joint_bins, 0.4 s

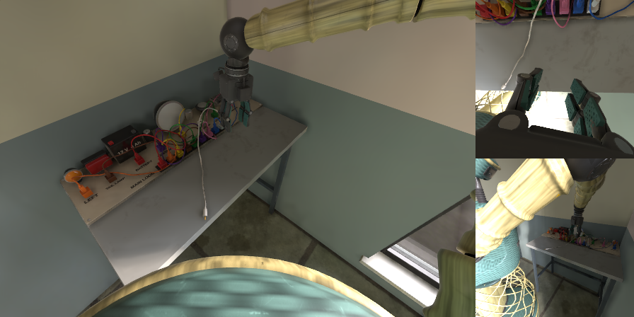R joints 128 24 61 108 -55 -70 36, 644 28 184, -5 4 -100, 53 -84 -6, 54. Torso joints 569. Base. Camera 129 2 567, 68 2 -73, 3 -100 0

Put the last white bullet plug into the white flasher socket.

121 109 127 128 167 106 156 124 128 128 128 128
